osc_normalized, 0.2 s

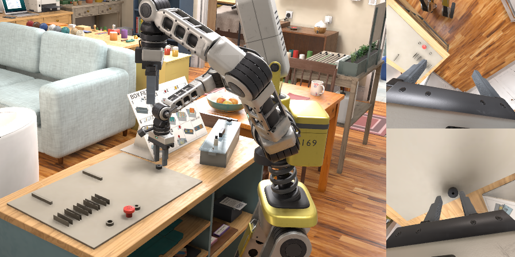R 398 -356 47, 0 0 -100, 65 -76 0, 42. L 392 242 511, 0 0 -100, 0 100 0, 110. Base. Camera 303 1457 878, -1 -94 -35, -100 0 5

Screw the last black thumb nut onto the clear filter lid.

[0.003, 0.000, -0.006, 0.000, 0.000, 0.000, 0.23, 0.000, 0.000, 0.000, 0.000, 0.000, 0.000, -1.00, 0.000, 0.000, 0.000]
